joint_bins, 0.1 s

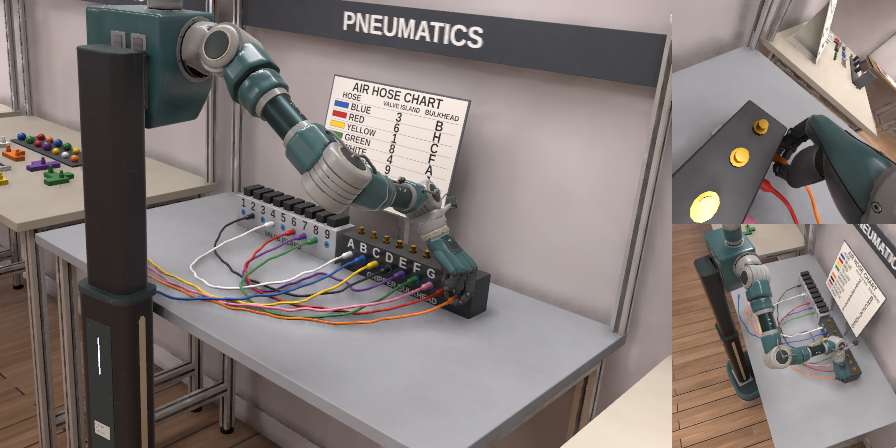R joints -25 57 8 93 22 -77 107, 314 -580 53, 6 4 -100, -14 -99 -5, 8, tips 14 33 125, 23 57 125, 6 57 125, -10 43 56, -22 42 51. Torso joints 893. Base. Camera -1106 -1118 714, 81 48 -32, 53 -85 6

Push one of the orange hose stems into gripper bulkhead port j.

139 124 125 123 126 122 134 0 129 133 126 127 125 127 128 126 127 128 128 128 128 128 128 128 128 128 128
